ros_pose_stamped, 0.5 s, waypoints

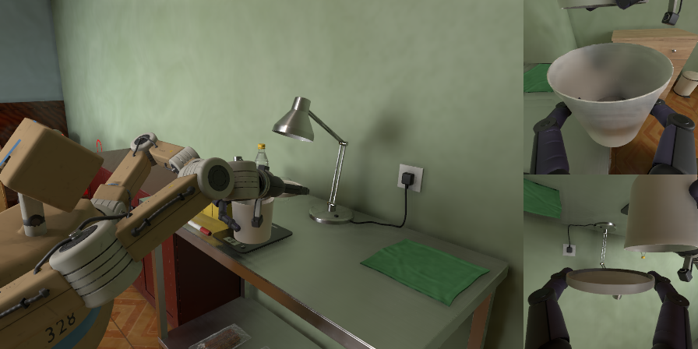R 529 182 263, 28 90 -33, -95 30 0, 111, tips 0 -65 147, 0 63 147. L 462 236 153, 71 -60 -35, -65 -76 0, 93, tips 0 57 146, 0 -53 147. Camera 544 -652 535, -6 96 -28, 100 7 1
right_pose: {position: {x: 0.5294, y: 0.1822, z: 0.2631}, orientation: {x: -0.483, y: 0.658, z: 0.342, w: 0.465}}
right_gripper: {position: 0.1113}
right_thumb: {thumb_x: 0.0000, thumb_y: -0.0647, thumb_z: 0.1466}
right_index: {index_x: 0.0000, index_y: 0.0632, index_z: 0.1471}
left_pose: {position: {x: 0.4622, y: 0.2362, z: 0.1529}, orientation: {x: 0.773, y: -0.283, z: 0.534, w: 0.195}}
left_gripper: {position: 0.0933}
left_thumb: {thumb_x: 0.0000, thumb_y: 0.0568, thumb_z: 0.1461}
left_index: {index_x: 0.0000, index_y: -0.0531, index_z: 0.1468}

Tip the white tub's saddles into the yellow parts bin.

right_pose: {position: {x: 0.6145, y: 0.1490, z: 0.1832}, orientation: {x: -0.391, y: 0.716, z: 0.273, w: 0.509}}
right_gripper: {position: 0.0963}
right_thumb: {thumb_x: 0.0000, thumb_y: -0.0411, thumb_z: 0.1488}
right_index: {index_x: 0.0000, index_y: 0.0237, index_z: 0.1470}
left_pose: {position: {x: 0.4538, y: 0.2510, z: 0.1579}, orientation: {x: 0.788, y: -0.256, z: 0.524, w: 0.198}}
left_gripper: {position: 0.0788}
left_thumb: {thumb_x: 0.0000, thumb_y: 0.0379, thumb_z: 0.1463}
left_index: {index_x: 0.0000, index_y: -0.0244, index_z: 0.1448}
